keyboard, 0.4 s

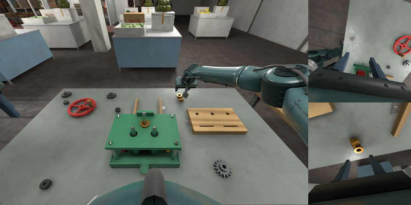R 170 420 600, -1 84 55, -100 0 -1, 56. L -381 233 185, -1 100 0, -2 0 100, 60. Base. Head 0 41. Camera 1309, 0 66 75, 100 0 0

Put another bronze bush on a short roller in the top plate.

R> d1 f2 w2
